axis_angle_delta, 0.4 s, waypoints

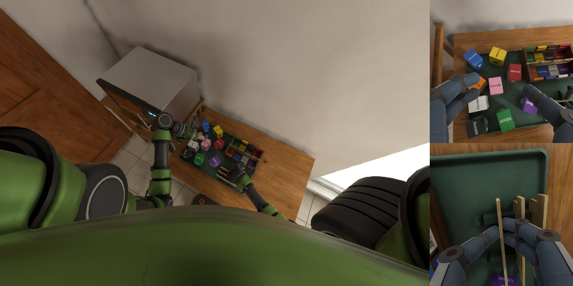R 305 -108 57, -9 4 -100, -90 43 10, 0, tips 0 -9 145, 12 8 146, -12 8 146. L 470 116 295, 47 -36 -81, -60 -80 0, 58, tips 0 38 146, 12 -37 146, -12 -37 146. Base. Head 5 66. Camera 91 5 1017, 40 4 -91, 9 -100 0

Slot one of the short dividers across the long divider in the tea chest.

right position: 0.0 0.0 1.6; thumb: 0.0 1.4 -0.7; index: 0.0 -1.1 -0.4; middle: 0.0 -1.0 -0.4
left position: 0.0 0.0 0.0; gripper: 5.8; thumb: 0.0 0.0 0.0; index: 0.0 0.0 0.0; middle: 0.0 0.0 0.0
base: 0.0 0.0 0.0
